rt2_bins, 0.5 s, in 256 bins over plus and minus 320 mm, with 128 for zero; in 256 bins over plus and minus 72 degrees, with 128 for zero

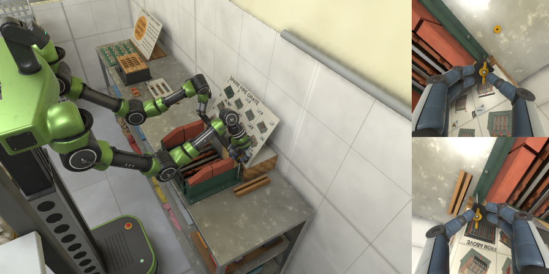R 710 -249 190, 0 4 -100, -50 86 4, 20, tips 0 -19 143, 12 17 145, -12 19 146. L 722 124 190, -4 -1 -100, 74 67 -4, 20, tips 0 19 143, 12 -18 145, -12 -17 145. Base. Camera 130 -973 1247, 34 61 -71, 88 -48 1

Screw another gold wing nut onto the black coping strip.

0 123 143 128 126 127 141 175 128 128 128 128 129 128 128 129 128 115 119 128 129 126 140 175 128 129 129 128 128 128 128 127 128 128 128 128
